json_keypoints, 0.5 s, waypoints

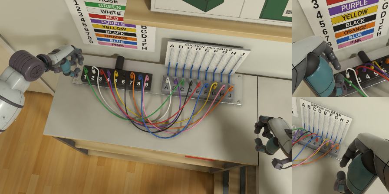R 708 -356 230, 0 26 -97, 100 1 1, 3, tips 24 41 133, 27 75 135, 8 55 94. L 902 348 158, -2 -35 -93, -100 -1 2, 3, tips 24 -41 133, 27 -76 135, 9 -54 93. Base. Camera 478 -9 1094, 34 6 -94, 16 -99 -1
{"right": {"points": [707.8, -386.7, 345.6, 696.5, -356.0, 229.5, 719.6, -355.8, 229.7], "thumb": [24.4, 41.4, 133.0], "index": [26.6, 75.0, 135.2], "middle": [8.3, 54.8, 93.6]}, "left": {"points": [904.2, 390.8, 270.4, 890.2, 348.2, 158.4, 913.7, 348.4, 157.9], "thumb": [24.2, -41.1, 133.1], "index": [26.6, -75.8, 135.2], "middle": [8.6, -54.2, 93.2]}, "base": [0.0, 0.0, 0.000]}

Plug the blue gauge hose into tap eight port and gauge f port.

{"right": {"points": [707.7, -386.8, 345.3, 696.4, -356.0, 229.3, 719.5, -355.7, 229.4], "thumb": [24.4, 41.0, 133.0], "index": [26.5, 75.0, 135.3], "middle": [8.3, 54.8, 93.5]}, "left": {"points": [941.1, 377.5, 211.5, 928.9, 333.0, 100.1, 952.3, 333.4, 99.9], "index": [26.6, -75.9, 135.2], "middle": [8.6, -54.1, 93.1]}}
